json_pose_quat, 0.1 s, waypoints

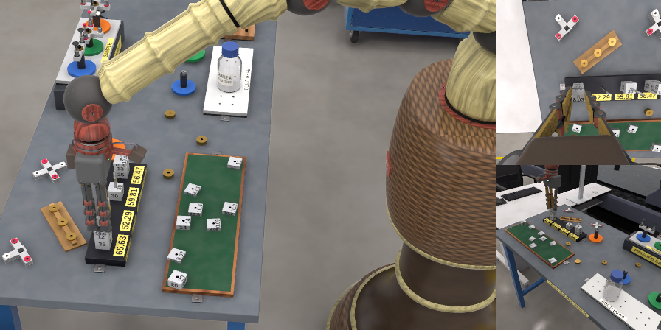R 791 268 100, 0 0 -100, -3 -100 0, 27. Camera 528 1379 1231, -1 -75 -66, -100 -3 4
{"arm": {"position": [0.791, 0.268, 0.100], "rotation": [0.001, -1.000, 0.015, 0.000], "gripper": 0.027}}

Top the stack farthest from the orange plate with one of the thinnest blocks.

{"arm": {"position": [0.792, 0.269, 0.091], "rotation": [0.000, -1.000, 0.016, -0.001], "gripper": 0.037}}
